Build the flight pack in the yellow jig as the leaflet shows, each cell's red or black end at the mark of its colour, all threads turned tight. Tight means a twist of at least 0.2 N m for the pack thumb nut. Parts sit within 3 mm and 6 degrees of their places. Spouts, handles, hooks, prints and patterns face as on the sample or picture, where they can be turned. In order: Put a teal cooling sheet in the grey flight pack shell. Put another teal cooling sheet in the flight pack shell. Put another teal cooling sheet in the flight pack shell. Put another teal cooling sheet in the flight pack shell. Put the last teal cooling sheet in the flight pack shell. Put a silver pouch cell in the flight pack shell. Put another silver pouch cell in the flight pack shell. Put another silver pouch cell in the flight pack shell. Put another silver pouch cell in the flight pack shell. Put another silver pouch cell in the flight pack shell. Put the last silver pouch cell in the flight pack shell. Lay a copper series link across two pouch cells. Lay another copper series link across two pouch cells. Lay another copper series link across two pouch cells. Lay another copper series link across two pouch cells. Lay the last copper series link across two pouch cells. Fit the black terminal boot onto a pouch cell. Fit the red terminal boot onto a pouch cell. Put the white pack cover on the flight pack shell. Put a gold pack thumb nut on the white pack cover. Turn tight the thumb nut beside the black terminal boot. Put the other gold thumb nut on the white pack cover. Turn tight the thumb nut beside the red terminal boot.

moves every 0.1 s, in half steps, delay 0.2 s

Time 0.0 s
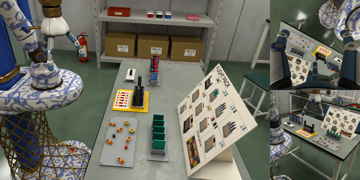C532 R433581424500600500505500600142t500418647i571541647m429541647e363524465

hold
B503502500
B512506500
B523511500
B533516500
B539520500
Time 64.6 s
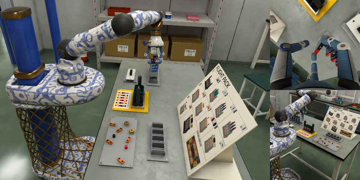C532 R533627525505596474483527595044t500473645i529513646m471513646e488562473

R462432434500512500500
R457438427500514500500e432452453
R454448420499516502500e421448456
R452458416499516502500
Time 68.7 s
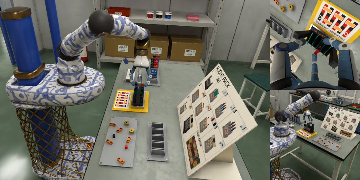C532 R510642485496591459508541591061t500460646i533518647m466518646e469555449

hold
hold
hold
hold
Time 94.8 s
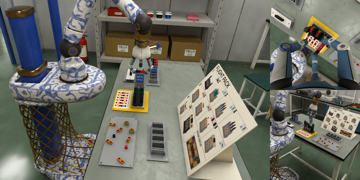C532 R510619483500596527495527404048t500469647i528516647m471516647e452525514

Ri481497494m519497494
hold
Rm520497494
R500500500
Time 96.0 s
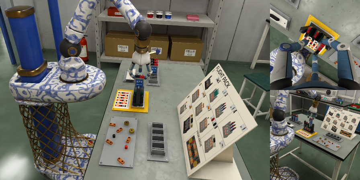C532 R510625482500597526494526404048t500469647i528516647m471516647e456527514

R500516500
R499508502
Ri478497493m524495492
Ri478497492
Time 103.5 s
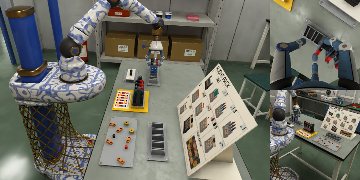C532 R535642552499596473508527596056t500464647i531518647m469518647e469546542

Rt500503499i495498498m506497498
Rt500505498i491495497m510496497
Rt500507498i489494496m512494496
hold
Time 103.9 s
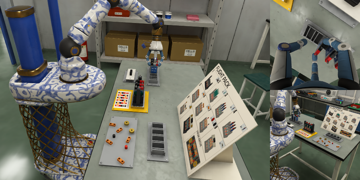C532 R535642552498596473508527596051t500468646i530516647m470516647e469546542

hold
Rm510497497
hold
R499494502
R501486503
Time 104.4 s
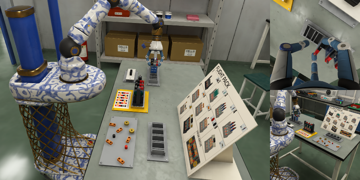C532 R535642552499596473508527596044t500474645i529513646m471513646e469546542

R501472503
R501460503
R500454500
R500456500
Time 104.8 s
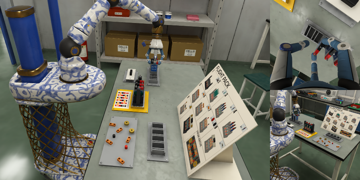C532 R535639552498596473508527596044t500474644i529513646m471513646e468545542

R500472500
R500488500
hold
hold
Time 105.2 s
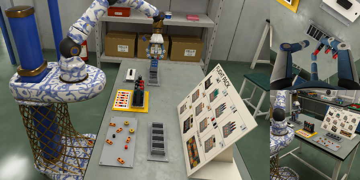C532 R535631552499596473508527596044t500474644i529513646m471513646e466542540

hold
R497492493500508500500
R492484483500520500500
R486474467500540500500
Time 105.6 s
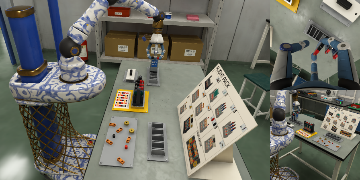C532 R535631552499596473508527596044t500474644i529513646m471513646e466542540

R479466455500556500500
R473456442500574500500
R468452431502588501500e486478474
R467452426502598501500
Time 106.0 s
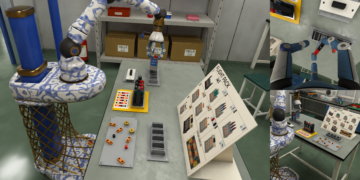C532 R532625545490596475538527588044t500474644i529513646m471513646e465540537

R467454426499602502500
R468458424499602502500
R468462424499602502500
R468464424502600501500
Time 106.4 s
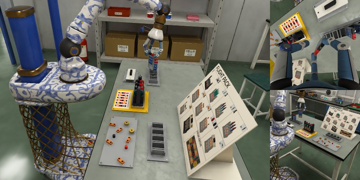C532 R524615530477597488587526542044t500474644i529513646m471513646e461535531

R470464425500600500500
R473468425499602502500
R474472426499602502500e471480471
R477478425500600500500e470480473
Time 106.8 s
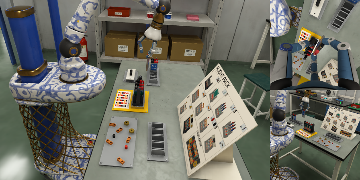C532 R518608515475597507593526473044t500474644i529513646m471513646e456529522

R474484426500600500500e466480471
R477498425499596502500
R479512429499592502500
R483532439500578500500
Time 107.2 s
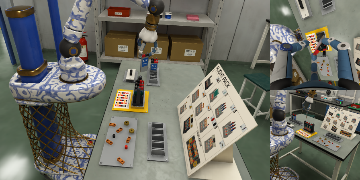C532 R513605500486596523550526418044t500474644i529513646m471513646e450525516

R487548451500562500500
R491558466497544501500
R494558480497526501500
R497546491498512499500
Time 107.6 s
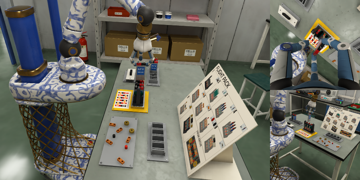C532 R510613488499596527501527404044t500474644i529513646m471513646e447523512

R498530496
R498514499
R500504500
hold
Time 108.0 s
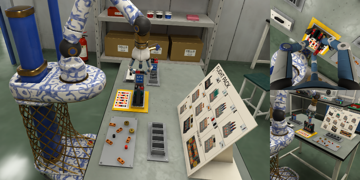C532 R510621486501596526493526404044t500474644i529513646m471513646e450524512

hold
hold
hold
hold
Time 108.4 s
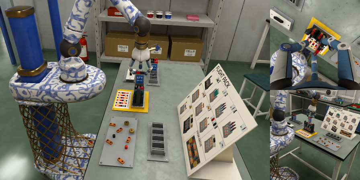C532 R510622486501597526494526404044t500474644i529513646m471513646e451525512

R500506500
R501510498501500503500
R501516496
R502518494
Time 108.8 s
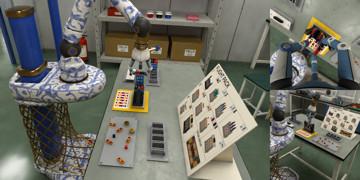C532 R510622486501596526494526404044t500474644i529513646m471513646e451525512

R499516494
R501514496
R501516498
R500520500
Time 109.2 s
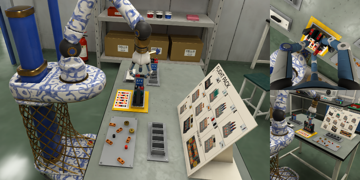C532 R510626485500596527493526404044t500474644i529513646m471513646e454526513

R500514500
hold
hold
hold
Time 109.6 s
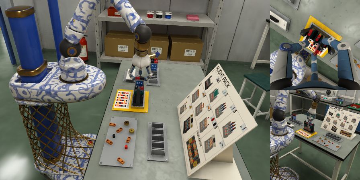C532 R510629485500596526494526404044t500474644i529513646m471513646e456527513

hold
R498520499509502501500e524514499
R498542499517502499500
R501554498522500500500
R498552499520500499500
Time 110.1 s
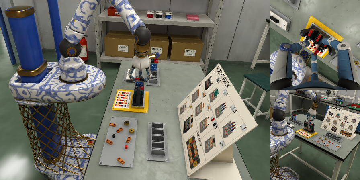C532 R510632485500595530493530405044t500474644i529513646m471513646e458528513

R497536501513500499500
R499520502
Rt500496501i494501499m505501499
Rt500488502i503505501m497506501
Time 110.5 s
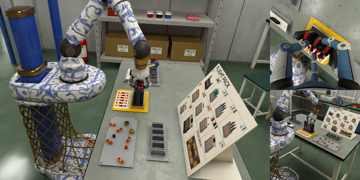C532 R510641485501591541493541409044t500474644i529513646m471513646e468534509

Rt500483502i509509501m491509501
Rt500485501i510509501m491509501
Ri508507500m492506500
Ri504503500m496503500
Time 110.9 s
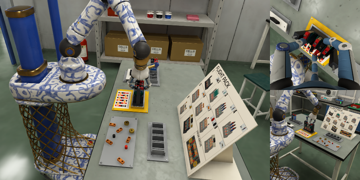C532 R510641485501591541493541409061t500461646i533518647m466519647e468534508

Rt500499500i501501500m499501500
hold
hold
hold
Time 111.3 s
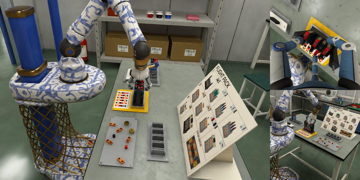C532 R510641485501591541493541409074t500455646i539523647m461523647e468534508

hold
hold
hold
hold
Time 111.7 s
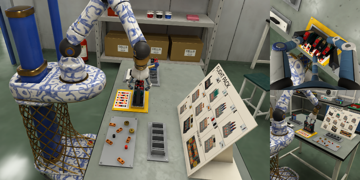C532 R510641485501591541493541409074t500455646i539523647m461523647e468534508

R501480498
R501460503t500503500i498498500m502498500
R505444522498500499500i496497499m504497499
R513442546t500513498i483490496m517490496
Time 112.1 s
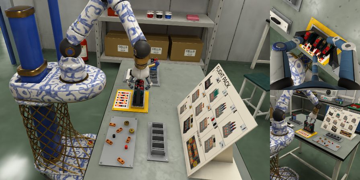C532 R510639485501591541493541409074t500455646i539523647m461523647e468534508

R521454574497500501500t500501500i499499500m502499500
R528472592494500501500t500512498i487493497m513492497
R532484605t500496501i506504502m494504502e473492542
R531488606496500499500m495503501e480496542
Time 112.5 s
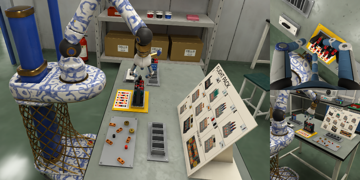C532 R513629497501592539493539408055t500462646i530517645m470517645e458528512

R529492605496500499500
R529496605496500499500
R530498603496500499500i502501500
R532500605
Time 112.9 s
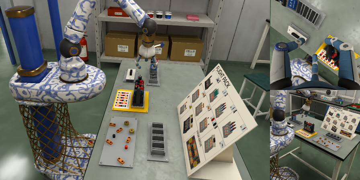C532 R519626519501594535493535407063t500460646i534520647m466520646e454527520

R531502606497500498500
R529504605496500499500
R528504604496500499500e508526553
R530506603497500498500e510530557
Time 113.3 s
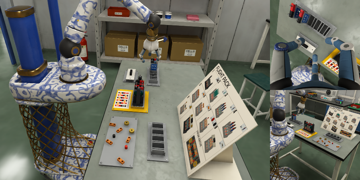C532 R526627541501595531493531405065t500460646i535521647m465520646e454530529

R529510605497500498500
R529514602496500499500
R527520597
R525522586498502499500
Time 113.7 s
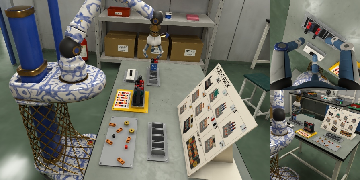C532 R532628563501596528493528404065t500460646i535521647m465520646e456536541

R518524560
R511524534498500499500
R506514513
hold
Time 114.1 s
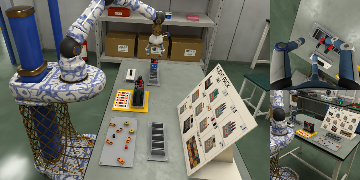C532 R536633578501597525493525404065t500460646i535521647m465520646e460544549

hold
hold
R501506498501500498500
R501514498
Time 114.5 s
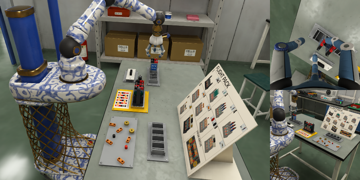C532 R537634579501597525493525403065t500460646i535521647m465520646e461546551

R501526498
R499536497
R499532497
R501518498
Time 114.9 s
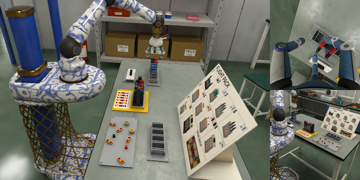C532 R537638579502597525493526404065t500460646i535521647m465520646e462547551

R500506500
hold
hold
Rt500503500i498499500m502499500
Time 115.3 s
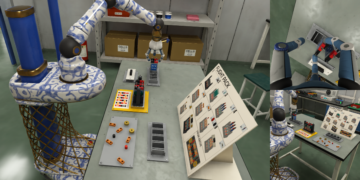C532 R537642579502597525493525404065t500460646i535521647m465520646e463548551

Rt500505500i493496500m504498500
Ri496497500
Rt500505500i496497500m504498500
Rt500505500i496497500m504498500
Rm504498500
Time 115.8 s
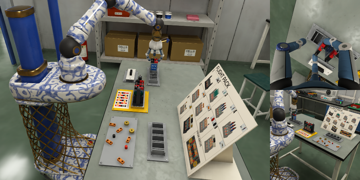C532 R537642579502597525493525404056t500464646i531518647m468518646e463548551

Rt500501500i498499500m502499500
Rt500503499i494498498m506497498
Rt500506498i489495497m510495497
R499494497t500507498i488495496m511494496
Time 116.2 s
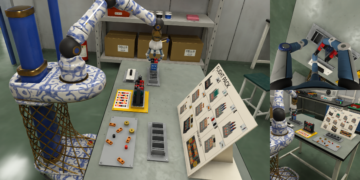C532 R537642579502597525493525404051t500468646i530516647m470517647e463548551

R501488496
R501472496t500502499
R499460497t500495502i498502501m503502501
R498452499t500494502i497503501m504503501
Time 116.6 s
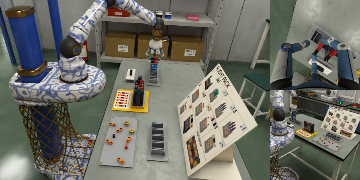C532 R537640579502597525493525404043t500475644i529513646m470513646e463548551

R500456500
R500472500m506501500e492496502
Ri495500499
Ri494500498m506500499
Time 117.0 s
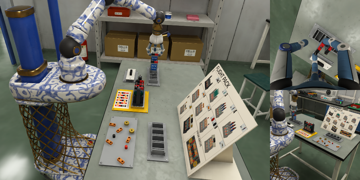C532 R537631578502597525493526404050t500470646i530517648m470517647e461545549

Ri493499498m507499498
R500496500
R500488500i493498498m508498498
R500476500i492498498
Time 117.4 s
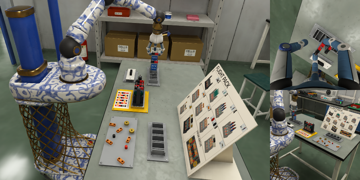C532 R537631578502597525493525404050t500469646i530517647m471517648e460545550

R499458494500494500500m508498498
R495440490500488500500i491498498m509497498
R489426476500476500500
R485418461500460500500i490498497m510497497
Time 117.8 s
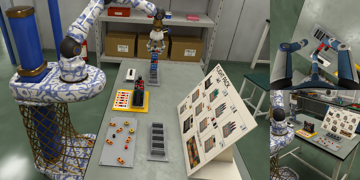C532 R537625578501597525496525403050t500469646i530517647m471517647e459543549

R478422445500442500500i490497497m510497497
R474430430499428502500i489497497
R470440418499416502500i489497497m511498497
R468450410499408502500i488497497
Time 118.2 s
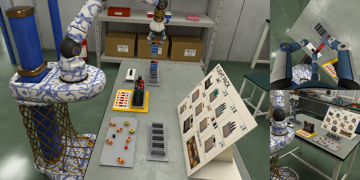C532 R533609569494597525527525407049t500469646i529516647m471516647e458537541

R466460406499404502500m512498496e503486466
R465468403499402502500i487497497e498488470
R466476402499402502500
R468480400499402502500m513498496
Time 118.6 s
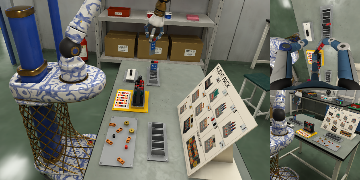C532 R526599550480597515578525443048t500469646i529515647m471515647e458533532

R469484401499400502500i486498496
R472490400499400502500
R474498401497402501500i485498496
R474502401497402501500m514498496
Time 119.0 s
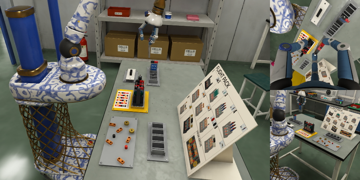C532 R519595529475597498596525508048t500469646i529515647m471515647e455529525

R475510403497402501500
R477520404497402501500i484498495m515499496
R480534410498406499500
R480546420498414499500i483498495
